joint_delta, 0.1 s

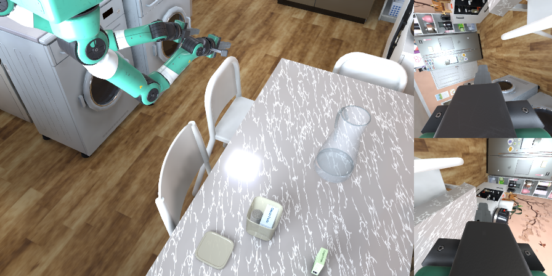R joints 5 25 85 5 -46 -94, 609 -233 284, 90 -1 -43, 43 -3 90, 0. L joints -34 44 49 -46 -43 -36, 612 -65 281, 90 -1 -44, -44 -1 -90, 0. Torso joints 376. Base. Camera -426 -930 1115, 52 41 -75, 62 -79 0

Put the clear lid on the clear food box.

R493501499507503485500 L497503501497502493501 B500500500
